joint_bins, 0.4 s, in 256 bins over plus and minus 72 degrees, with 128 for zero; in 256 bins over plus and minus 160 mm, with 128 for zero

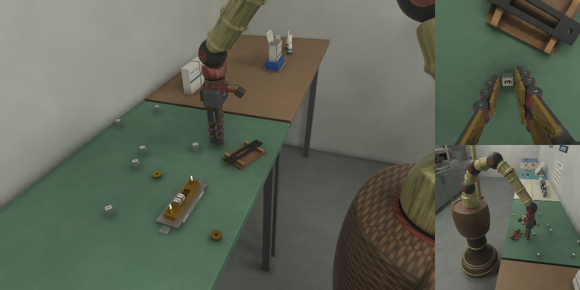R joints 3 32 30 76 1 42 -30, 678 -26 38, 0 1 -100, -45 89 1, 24. Torso joints 259. Base. Camera 5 574 618, 62 -54 -57, -69 -72 -7

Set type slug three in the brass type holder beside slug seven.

128 128 128 128 128 128 128 27 128 128 128 128
